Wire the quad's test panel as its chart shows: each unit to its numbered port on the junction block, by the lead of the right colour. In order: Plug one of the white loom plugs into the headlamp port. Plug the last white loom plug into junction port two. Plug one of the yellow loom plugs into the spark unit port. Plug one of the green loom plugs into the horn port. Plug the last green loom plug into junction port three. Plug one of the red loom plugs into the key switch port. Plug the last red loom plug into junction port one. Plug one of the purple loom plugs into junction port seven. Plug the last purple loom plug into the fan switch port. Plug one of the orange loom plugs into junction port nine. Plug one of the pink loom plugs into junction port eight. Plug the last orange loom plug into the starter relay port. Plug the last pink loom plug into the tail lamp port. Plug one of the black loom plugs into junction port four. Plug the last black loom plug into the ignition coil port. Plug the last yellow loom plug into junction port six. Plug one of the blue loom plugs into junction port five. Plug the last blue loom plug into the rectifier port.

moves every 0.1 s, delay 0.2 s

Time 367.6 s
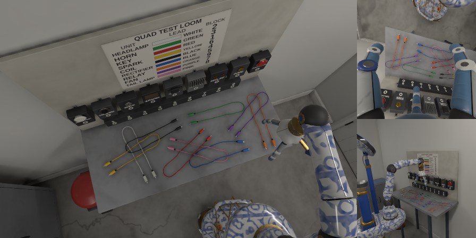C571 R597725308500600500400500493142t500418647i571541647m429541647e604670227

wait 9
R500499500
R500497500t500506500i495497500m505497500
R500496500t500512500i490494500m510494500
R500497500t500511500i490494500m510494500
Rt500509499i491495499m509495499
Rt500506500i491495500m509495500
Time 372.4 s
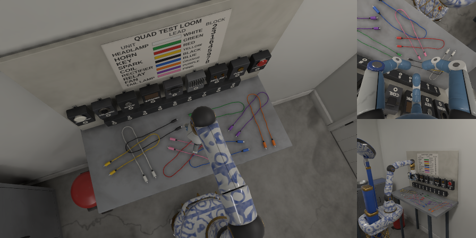C571 R520737311500600500405500468026t500479633i518510633m482510633e549684234

R500500500
hold
hold
R492508495497497500500t500503500i497499500m503499500
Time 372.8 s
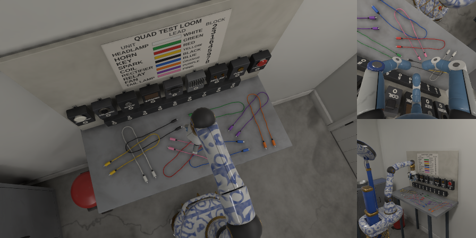C571 R520738311500600500405500468026t500479633i518510633m482510633e549685234

R483516489494494501500t500503499i497498498m503498498
R475522485492491501500t500507496i491495494m509495494
R471526481491489501500t500501499i498499499m502499499
R468529479490488501500t500504498i494497497m506497497
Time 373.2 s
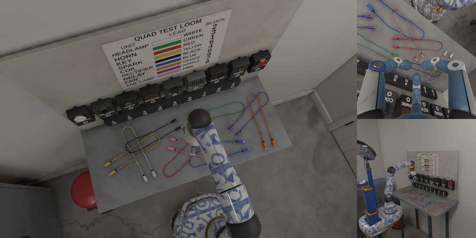C571 R515743307499600494408497462020t500482632i516509632m484509632e547685236

R466530479489488501500t500498502i503502503m497502503
R466530480488488500500t500498502
R467530480488488499500i504502503m496502503
R466530480489488499500
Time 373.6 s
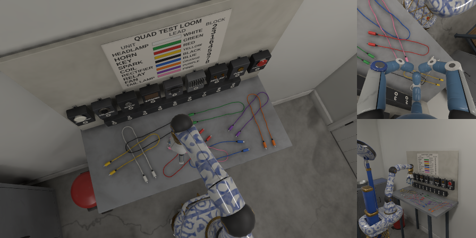C571 R501755298501598479416490447014t500484631i512507630m488507630e543688243

R465530480489489499500
R465531481489489498500
R465532483489488498500
R466532486488488497500
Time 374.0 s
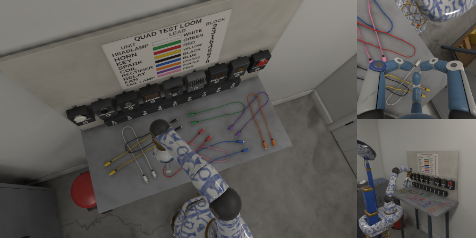C571 R486769288509592463426481435019t500482632i515509632m485509632e533695255

R466533489488489496500
R465534493488490496500
R467534495489490496500
R477533497492493497500
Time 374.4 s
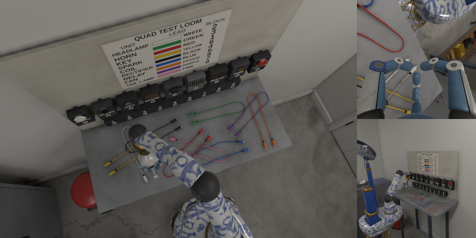C571 R471783282523583450437473427019t500482632i515509632m485509632e518711268

R488529498496497498500
R496519500
R499509500
R501503500
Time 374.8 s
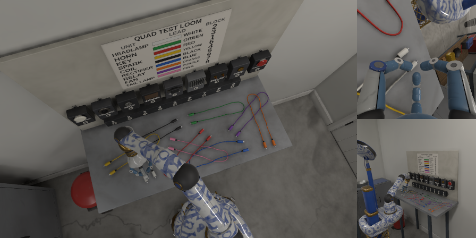C571 R463796280531576443442468425019t500482632i515509632m485509632e508725273

hold
hold
hold
R508503505
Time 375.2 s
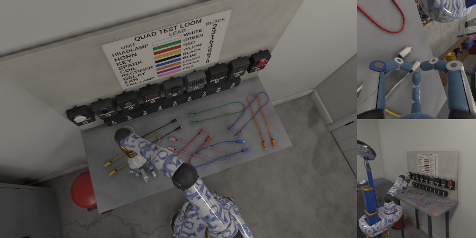C571 R463798280531577444442468425019t500482632i515509632m485509632e508725273

R516506510
R517509510
R514512508
R508513504
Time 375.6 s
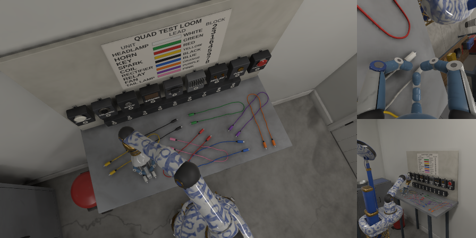C571 R468800284531577444442468425019t500482632i515509632m485509632e511724275

R503513502
R501511500
R500509500
R500509500
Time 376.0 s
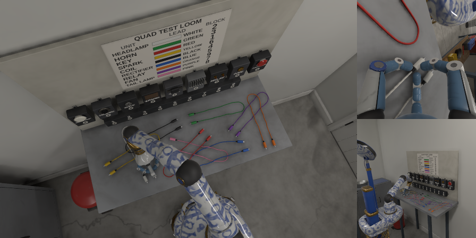C571 R470804285530577444442468425018t500484631i515509632m486510632e512725276

Rt500498502
R499509499498499500500t500497503m497497501
hold
R499508499t500496504m497496502
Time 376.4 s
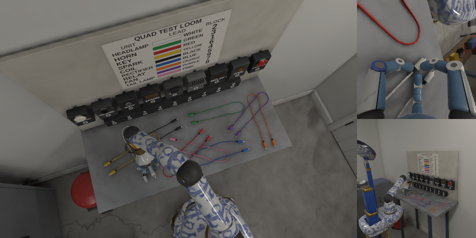C571 R470805285530578445442469425017t500485631i515509632m487511632e512725276

R499506499m496495502
R500503499t500501502i498499500m499495501
R500502499t500505500i496498500m503495500
R500502499
R500501499t500505500i496498500m504496500
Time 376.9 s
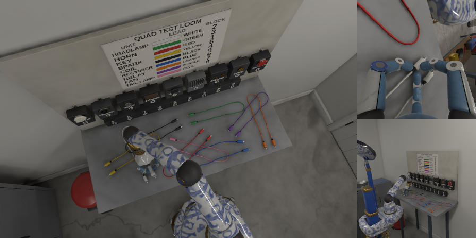C571 R470804285531577445442469425014t500485633i513508632m487509633e512725275

Rt500504500i496497500m503497500
Rt500504500i496497500m504497500
Rt500503497i496497496m504497496
Rm505496495
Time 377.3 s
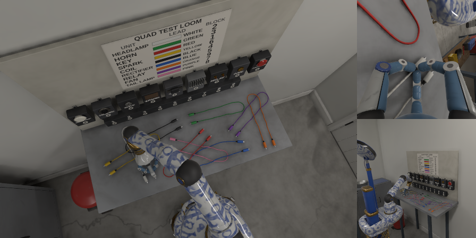C571 R470804285531577444442468425006t500490633i510506633m490506634e512725276

R501500499i496498497
R501493499t500504497
R500485500m506496495
R500479500t500505497m506495495
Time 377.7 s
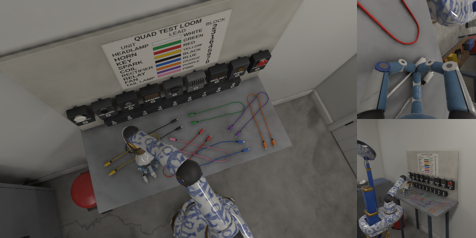C571 R470803285531577444442468425004t500490632i508505630m491506632e512725276

R500477500t500505497i496498498m507495495
R500483499t500506496i496497497
R500491500i495497497m508494494
R500496500t500507496i495497497m509493493
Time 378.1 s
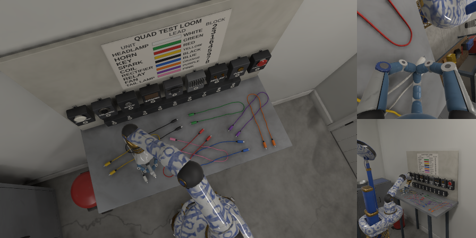C571 R470795285531577444442468425001t500491632i506503629m492506632e513721274

hold
Rt500508495i494496496m510492492
Rt500509494i493496495m511492491
Ri492495494m512491490
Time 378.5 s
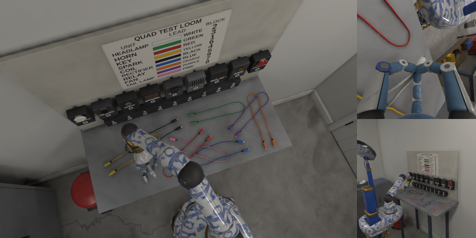C571 R470794285531577444442468425001t500491632i505503630m492506633e514721274

Rt500510493i491495493m513491489
R500499499500501500500
R500491494501506500500t500511492i490494492m514490488
R501481488502512501500t500512492m515489487
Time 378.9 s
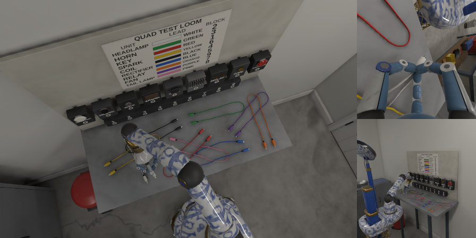C571 R470794285530577443442468425001t500491633i505503630m492507633e514721274

R502474484502516501500t500512491i489493491m516489486
R502472484502518501500t500513490i488493490m516489485
R501471485502519501500t500514490i487492489m517488484
R501471486501519500500t500514489i487492488m518488483
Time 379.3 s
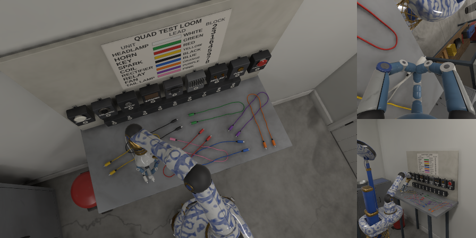C571 R470784278517579441427469439001t500491633i505503630m492507633e521709268

R500471487500519500500t500515489i486492488
R499472490500519500500t500515488i485491486m519487481
R498472492499519500500m520486481
R498471494498519501500t500514489i486491488m518487483
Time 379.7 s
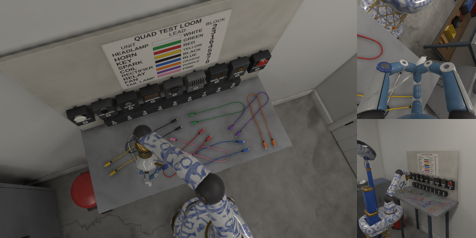C571 R470772273499580440413470461001t500492633i505504630m492507633e529699259

R498472497498518501500t500515488i485491486m520486481
R498472499498518500500t500517486i483490484m521485478
R497472501497519501500t500514489i487492488m518487483
R497471503496519502500
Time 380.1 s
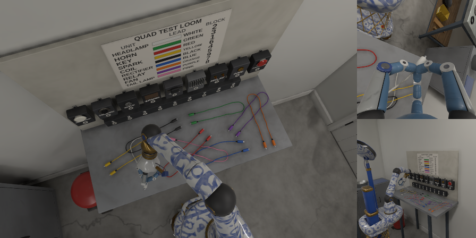C571 R468759271482579441406469488000t500492633i505504630m492507634e536693251

R497471504496518502500t500516487i485490485m520486480
R496471505496518502500t500515488i486491487m519487482
R496470507496518503500t500514489i487492488m518487483
R497469508496518504500
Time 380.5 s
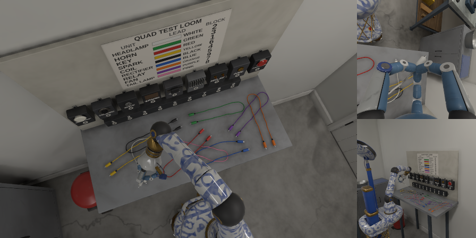C571 R466746273463575445407467517000t500492633i505503630m492507634e540689245

R497469508496518504500
R496469508496517504500t500516487i485490485m520486480
R496468509496517505500t500515488i486491487m519487481
R497467510497518505500t500514489i487492488m518487483
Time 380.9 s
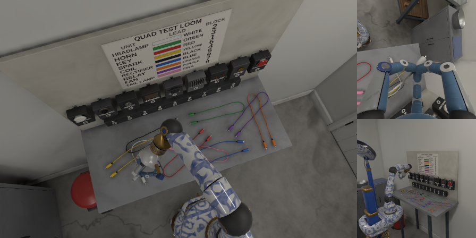C571 R464732277446569453417464543000t500492633i505503630m492507634e544686239

R497467509497518505500t500516487i485490485m520486480
R496466510497518506500t500515488i485491487m519487481
R496466511498518506500t500514489i487492488m518487483
R497465510498518506500t500516487i485490485m520486480
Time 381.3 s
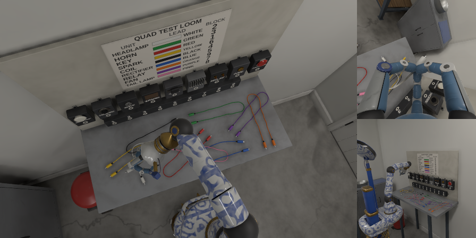C571 R462717281430563467435461565000t500492633i505503630m492507634e547684232

R497465510498518506500t500518485i483489483m522485477
R496466511499518507500t500519484i481488481m523484475
R496466511499518507500t500518485i483489483m522485477
R496466510500518507500t500519484i481488481m524484475
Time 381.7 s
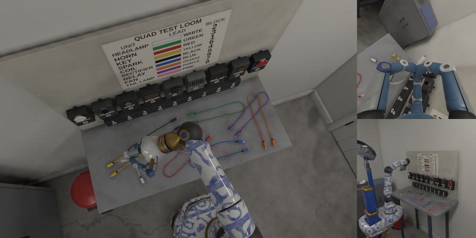C571 R460702287418555486459458581000t500492633i505503630m492507634e549683225

R496467510500517506500
R496468510501516506500m524484474
R496472510501515506500i481488480
R497476508501513505500
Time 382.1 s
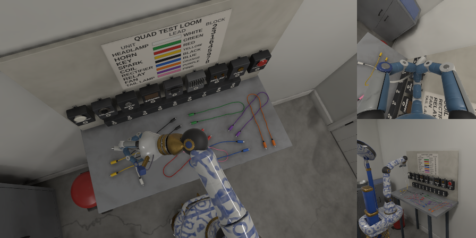C571 R458687292412548508484456588000t500492634i505503631m493507634e550683219

R497479507501510504500
R498483506501509504500t500518485i482489482m522485476
R498484505501509503500t500515488i486491487m518487482
R498485505502508503500
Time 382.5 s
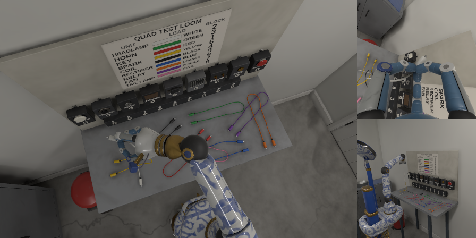C571 R456678296412542523502455589000t500492634i505503631m493507634e550682217

R498485506502508503500
R498485505501508503500
R498485504501508503500
R498485505501508503500
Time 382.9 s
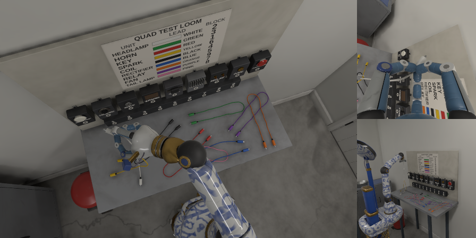C571 R456671298414538534514454587000t500492634i505503631m493507634e550682216

R498485506502508503500
R497485505502508503500
R498484505502508502500
R498485505501508502500
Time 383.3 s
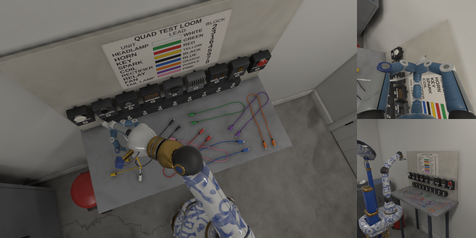C571 R455664301417533545527453584000t500492634i505503631m493507634e550682216

R498485506501508503500
R497484505502508503500
R497482505503509502500
R497480507503510503500
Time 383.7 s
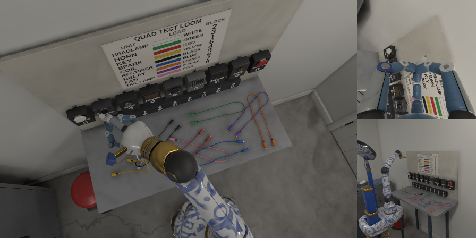C571 R454657304422529555538452579000t500492634i505503631m493507634e548683218

R496476509503512504500
R496473509504514504500t500516488i485491487m519487481
R495470510505515504500t500517486i483490484m521486478
R495471509505515503500t500519484i481489481m523484475
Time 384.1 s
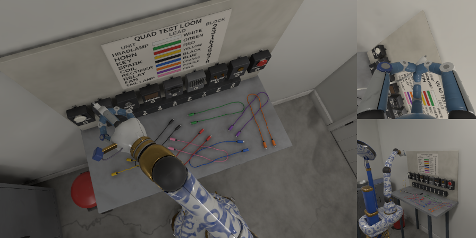C571 R452647307432523569553451569000t500492634i505503631m493507634e545683225

R497481507503511503500t500520483i480488479m524484473
R499491503502506502500i480488480
R501496501
hold
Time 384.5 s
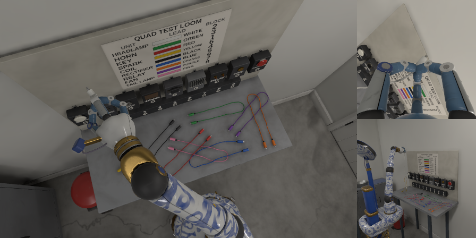C571 R451638311443518580565451558000t500492634i505504631m493507634e536686232

hold
hold
hold
hold
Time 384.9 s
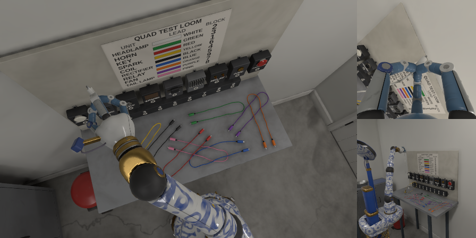C571 R451638311443517580566451557000t500492634i505504631m493507634e536686233

hold
hold
hold
hold
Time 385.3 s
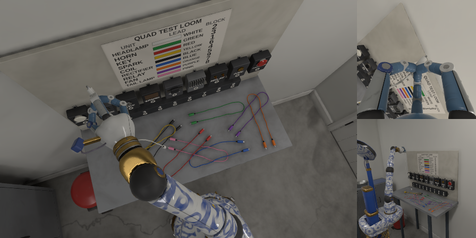C571 R451638311443517580566451557000t500492634i505504631m493507634e536686233

hold
hold
hold
hold
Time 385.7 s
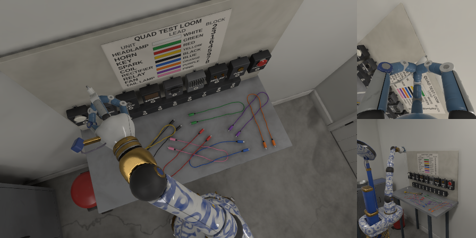C571 R451638311443517580566451557000t500492634i505504631m493507634e536686233

hold
hold
hold
hold
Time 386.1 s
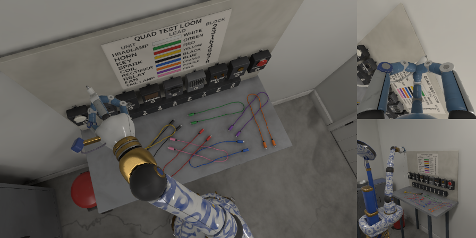C571 R451638311443517580566451557000t500492634i505504631m493507634e536686233

hold
hold
hold
hold
